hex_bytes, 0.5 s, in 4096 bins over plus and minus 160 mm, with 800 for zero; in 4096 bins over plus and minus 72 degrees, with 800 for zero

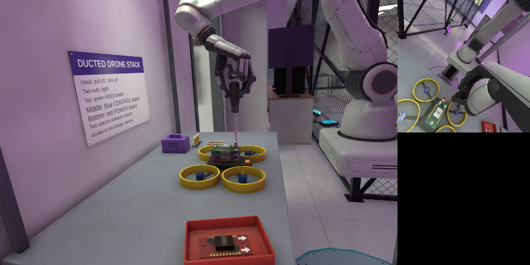R 118 73 816, -1 100 -1, 98 0 -19, 27, tips 21 41 177, 34 88 178, 9 90 178, -14 57 91, -30 56 82. Base. Camera 1215, -2 25 97, 100 8 0

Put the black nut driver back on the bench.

7FA8156ED8067FD801EB58048327ED7FA7DB7F37FB7D87F180380B7B17FA8197C2800800800
